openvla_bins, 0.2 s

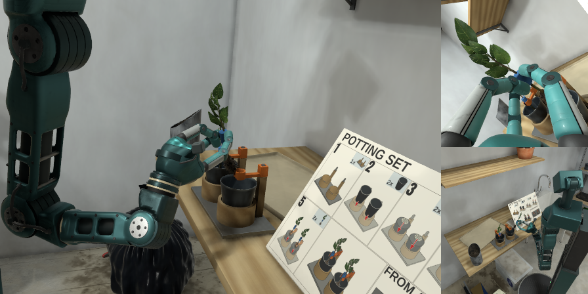R -3 -29 856, 64 -51 58, 30 85 43, 17, tips 0 17 130, 14 8 155, -15 8 155. Base. Camera 1367, 7 -94 -32

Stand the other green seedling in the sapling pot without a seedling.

130 141 137 127 126 128 4 128 128 128 128 128 128 128 128 128 128 128 128
